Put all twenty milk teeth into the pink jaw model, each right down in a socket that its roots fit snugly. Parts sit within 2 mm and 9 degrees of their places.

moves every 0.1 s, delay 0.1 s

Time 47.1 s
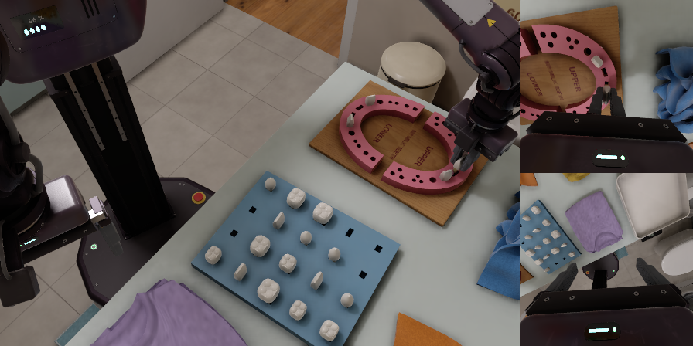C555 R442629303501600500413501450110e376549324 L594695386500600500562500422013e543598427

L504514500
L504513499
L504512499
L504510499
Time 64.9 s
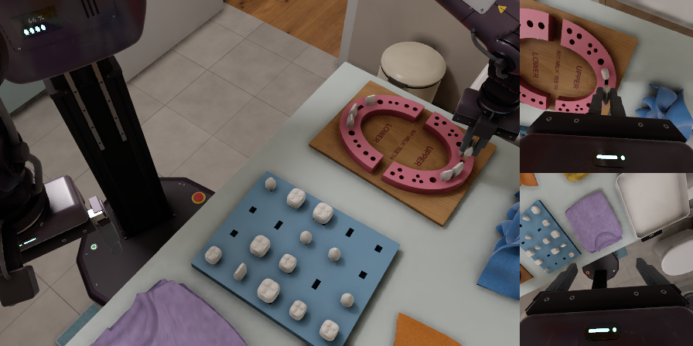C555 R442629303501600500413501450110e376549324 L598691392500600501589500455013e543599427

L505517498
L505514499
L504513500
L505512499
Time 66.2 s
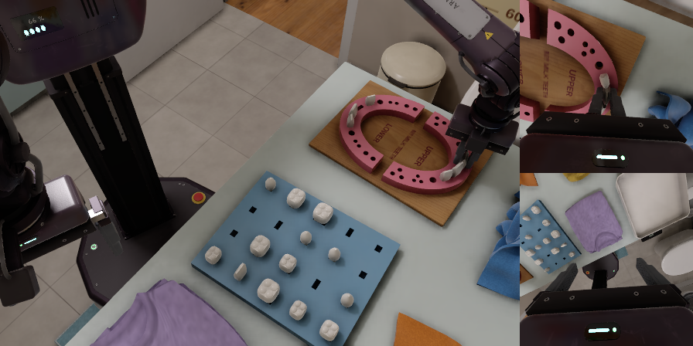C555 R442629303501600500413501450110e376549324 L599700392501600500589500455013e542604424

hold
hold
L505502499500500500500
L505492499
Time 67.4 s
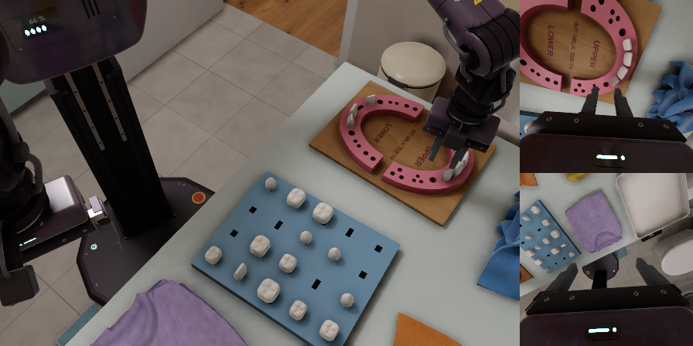C555 R442629303501600500413501450110e375549324 L580687382501600500588500453029e544594436

L445505469500502501500e500494505
L446506470500502501500e500496498
L446505470500502501500e499496490
L446505469e499496484
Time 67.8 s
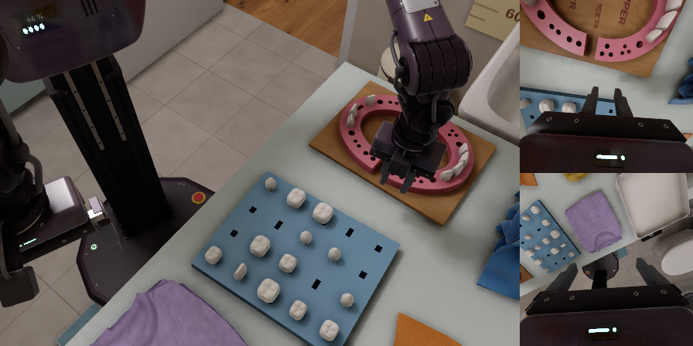C555 R442629303501600500413501450110e376549324 L555688369501600500587499450029e544593435

L446506469500502501500e497497476
L446507469e495497470
L445507470500502501500e493498467
L445507470500502501500e490500463
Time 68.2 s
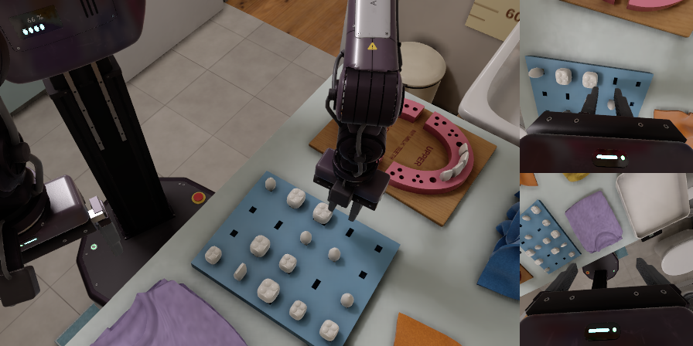C555 R442629303501600500413501450110e376549324 L530690355501600500586500448029e542593423

L445507470500502501500e486501459
L445507469500502501500e482499455
L447507470
L453506473500501501500
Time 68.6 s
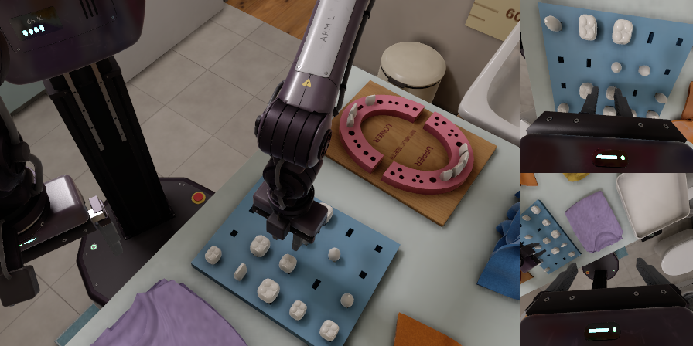C555 R442629303501600500413501450110e376549324 L505691342500600500584500446029e537595406

L460507478500502500500
L471504483
L483503489500501501500
L493503494
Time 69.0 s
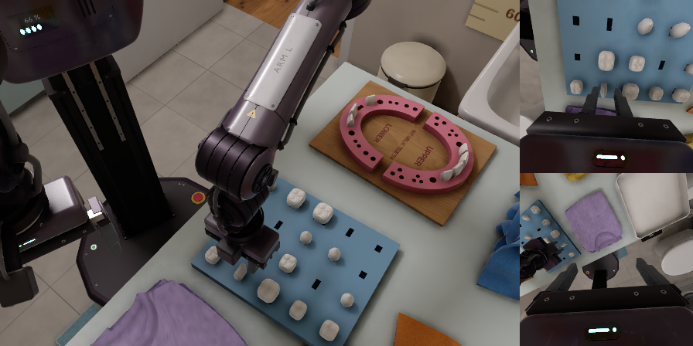C555 R442629303501600500413501450110e377549324 L489693334501600500583500444029e528598392

hold
hold
hold
L501508499
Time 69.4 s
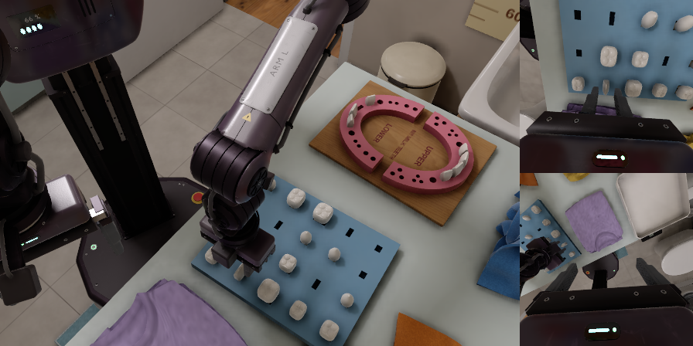C555 R442629303501600500413501450110e377549324 L488693333500600500583500444029e527599390

L500514499
L499518499
L500518499
L502515499
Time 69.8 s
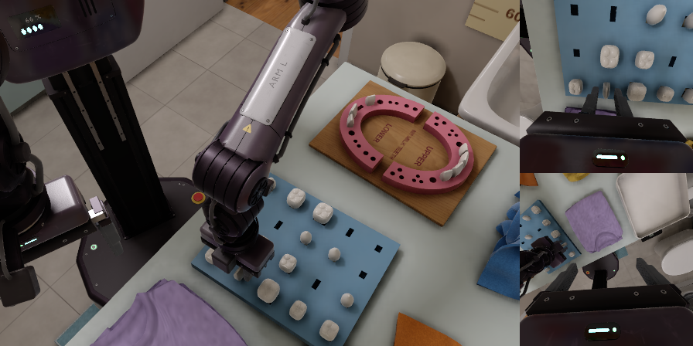C555 R442629303501600500413501450110e377549324 L487699333500600500583500444029e526601389

L502511499
hold
hold
L501502499
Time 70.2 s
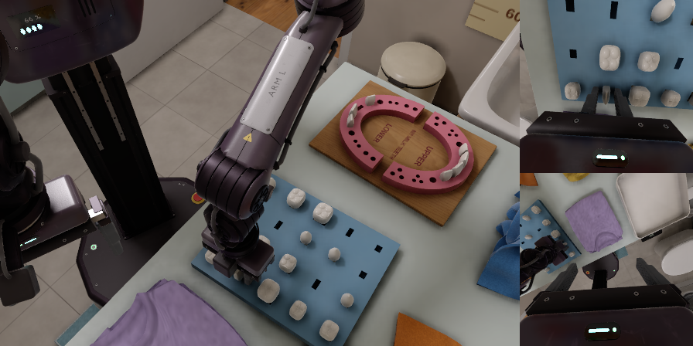C555 R442629303501600500413501450110e377549324 L487702333500600500583500444029e525603389

hold
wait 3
L500502499
Le495493493
hold
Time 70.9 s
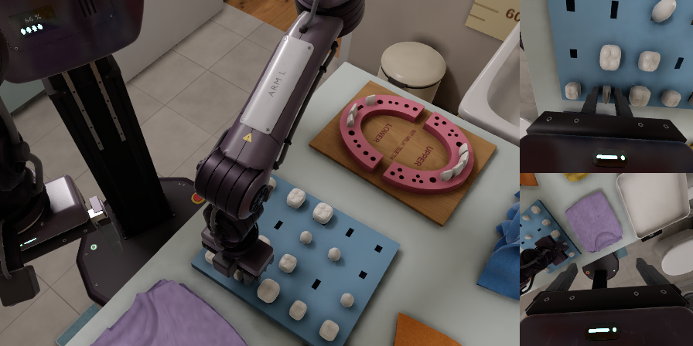C555 R442629303501600500413501450110e377549324 L487702333500600500583500444029e525603389

hold
hold
L502502499500500500471
hold
hold
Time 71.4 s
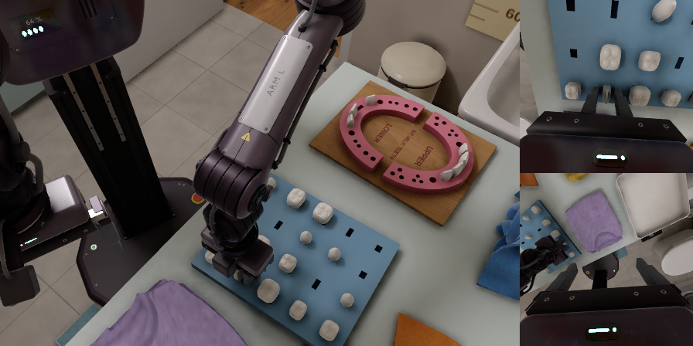C555 R442629303501600500413501450110e377549324 L487702333500600500583500444029e525603389

hold
hold
hold
L501499499
L501493500
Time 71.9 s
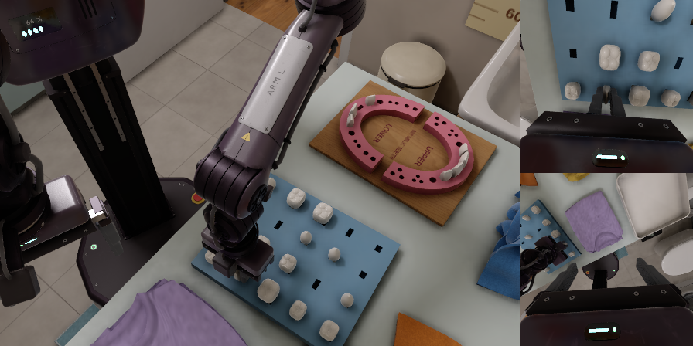C555 R442629303501600500413501450110e377549324 L487702333500600500583500444013e525603389

L501486499
L501479499
L503475502e500478499
L506475506e500472501
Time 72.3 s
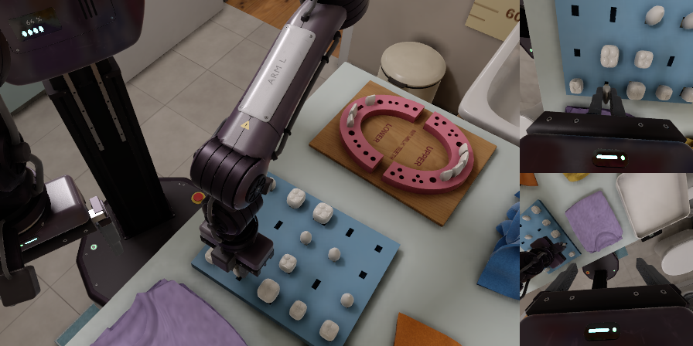C555 R442629303501600500413501450110e377549324 L487695333500600500583500444013e527599390

L511480514501502500500e506474508
L518486525501503500500e512480518
L525492534500503501500e518485530
L531500543500504501500e521491540
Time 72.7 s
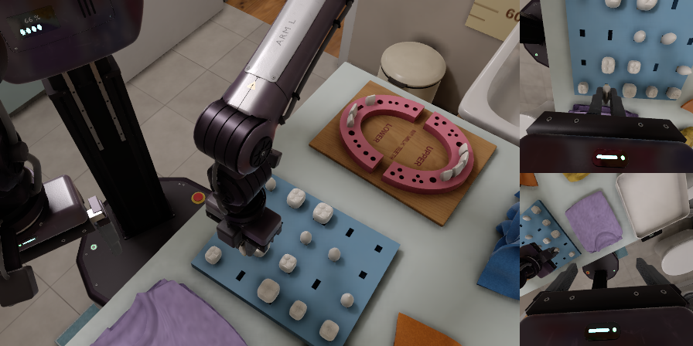C555 R442629303501600500413501450110e377549324 L491685340501600500581500442013e532591397

L534501547501504500500e519494543
L534502548501504500500e516494547
L533502547500504500500e513495552
L532502547501504500500e509498554
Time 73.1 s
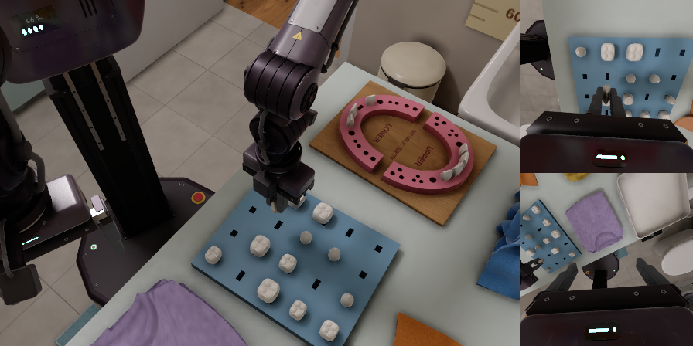C555 R442629303501600500413501450110e377549324 L505685361500600500578500437013e541589420

L532502547501504500500e504502557
L532503548500504501500e498505562
L533502548500505500500e492510563
L533502548501505500500
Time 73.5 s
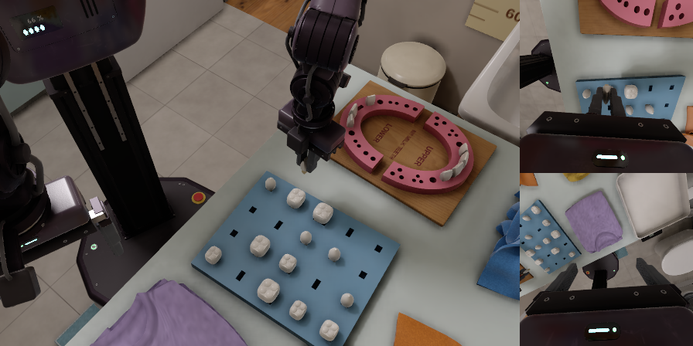C555 R442629303501600500413501450110e376549324 L519685382500600500574500432013e543592447

L534503547501504500500
L534503546501504500500
L533504547501504500500e472510553
L533504547500504501500e469502548
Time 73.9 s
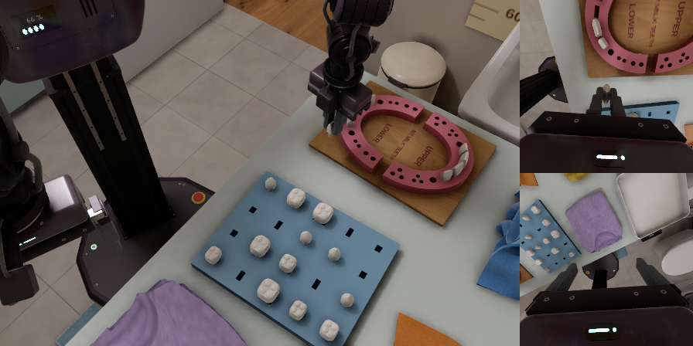C555 R442629303501600500413501450110e376549324 L534685404500600500569500427013e535598473

L532503545500504500500e471492541
Re478497502 L528502539501504500500e474486532
L522502531501503500500e478485524
L516502520e482485519
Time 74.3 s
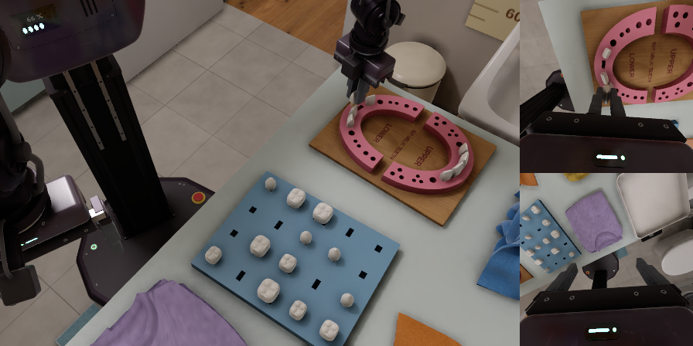C555 R442629303501600500413501450110e377549324 L546685425500600500564500423013e525596487

L510502510500501500500
L506503503
L503503500
hold
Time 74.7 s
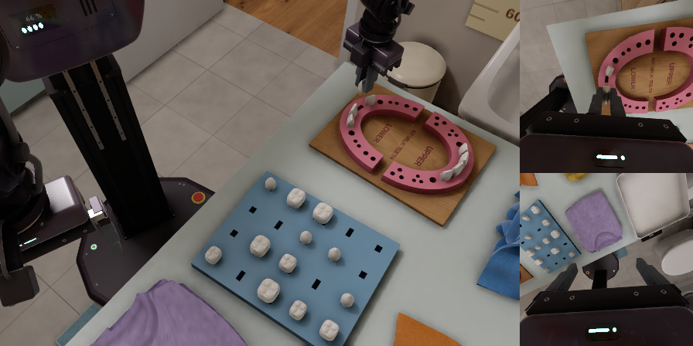C555 R442629303501600500413501450110e377549324 L551685431500600500562500422013e523593489

hold
L502510500
L502518500
L502522499
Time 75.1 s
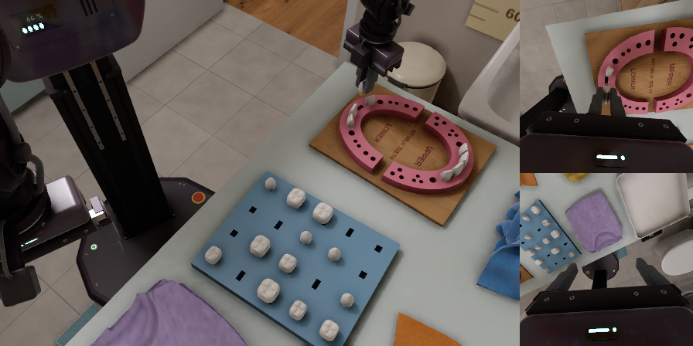C555 R442629303501600500413501450110e377549324 L551686431500600501562500422013e523593489

L502522499
L502519499
L502516499
L502514499
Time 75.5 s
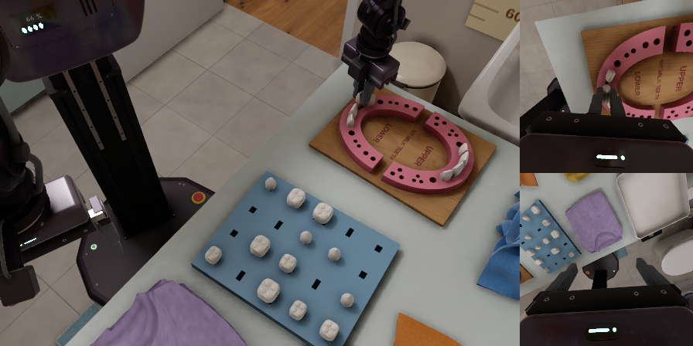C555 R442629303501600500413501450110e377549324 L551695431500600500562500422013e526593486

L502513500
L501511500
L501509500
L502507500
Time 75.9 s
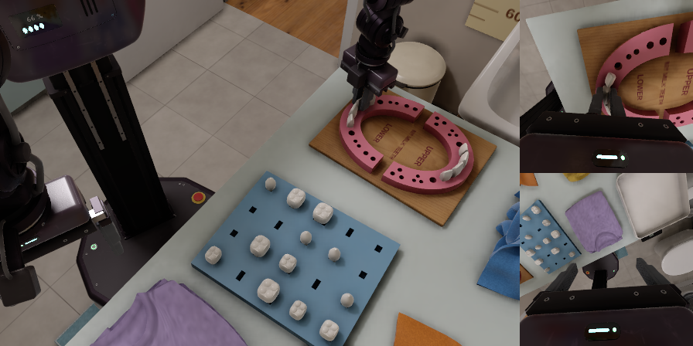C555 R442629303501600500413501450110e377549324 L551699431500600500562500422013e527594485

hold
hold
hold
L502504500500500501523
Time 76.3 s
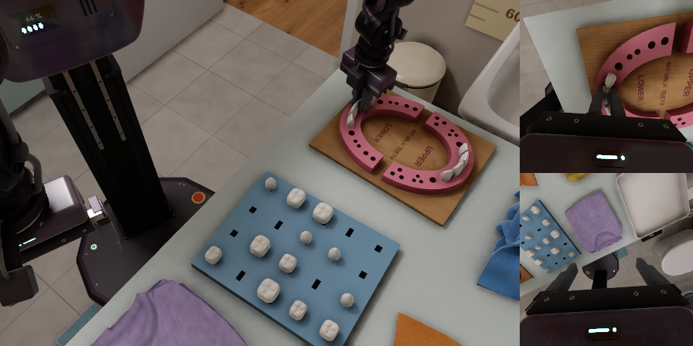C555 R442629303501600500413501450110e377549324 L551700431500600500562500422013e527594484

hold
hold
hold
hold
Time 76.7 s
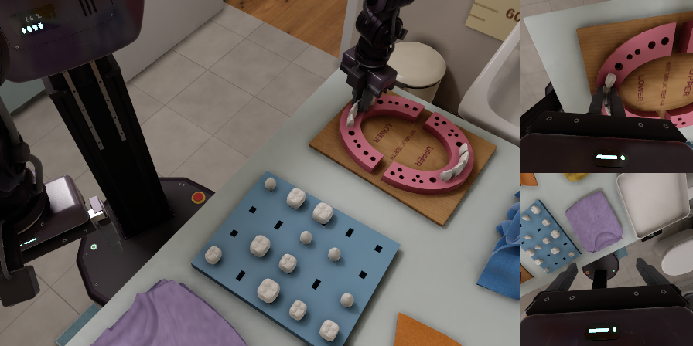C555 R442629303501600500413501450110e377549324 L551700431500600500563500422013e527594484

L502503499500500500500
L501500499
L501491499
L501481499
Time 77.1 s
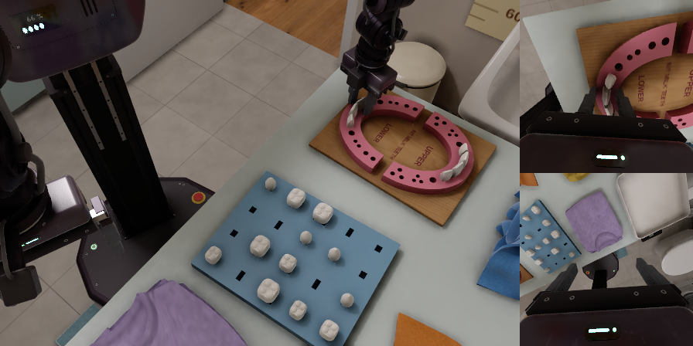C555 R442629303501600500413501450110e377549324 L551700431500600500562500422036e527594484

L498477496500499500500
L494479491500498500500
L487485483500497501500
L480492474501495501500e500504500
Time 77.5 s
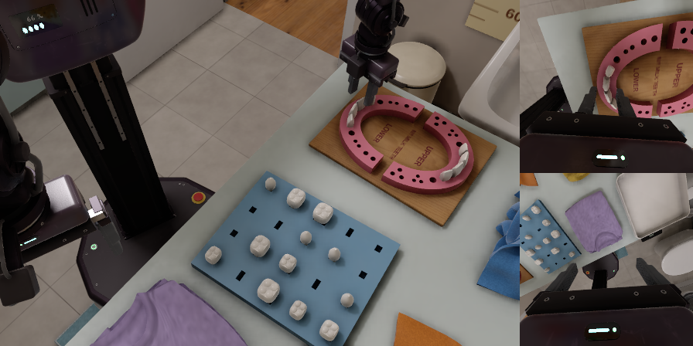C555 R442629303501600500413501450110e376549324 L549690429501600500564499423036e525592487

L473498465501494501500
L468502461500494501500
L466504460500494501500
L464505460500494500500
